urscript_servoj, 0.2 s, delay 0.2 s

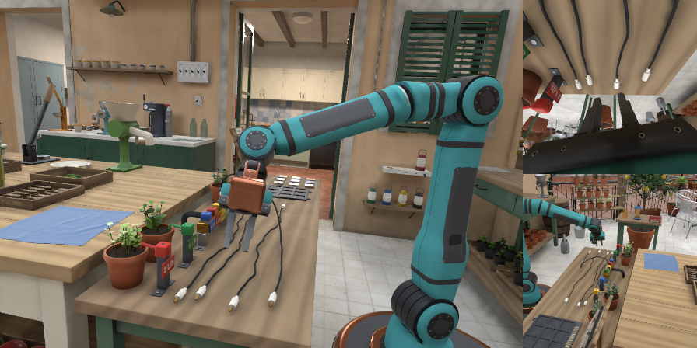R joints -8 -6 115 32 61 -95, 604 183 103, 14 49 -86, -99 4 -14, 29. Camera 581 793 382, -3 -98 -20, -100 2 6
servoj([-0.1449, -0.1061, 2.0137, 0.5538, 1.0624, -1.6577])
rq_move(188)

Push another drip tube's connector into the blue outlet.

servoj([-0.1782, -0.0716, 2.1216, 0.8761, 0.9472, -1.6737])
